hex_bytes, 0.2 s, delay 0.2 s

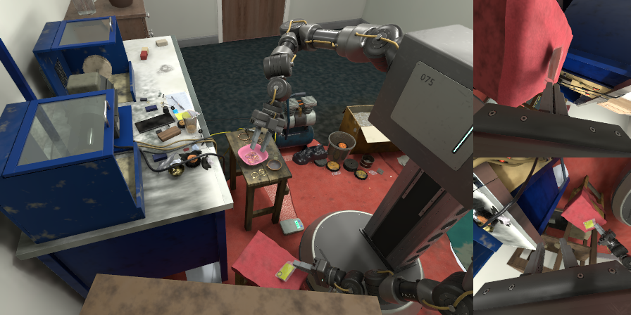R 79 674 709, -33 80 -51, 89 44 11, 31. L 234 1034 442, -79 38 49, -34 -92 17, 2. Camera 1456, 0 72 70, 100 0 0

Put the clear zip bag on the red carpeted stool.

800800800800800800B908007F57FA805805815FF8
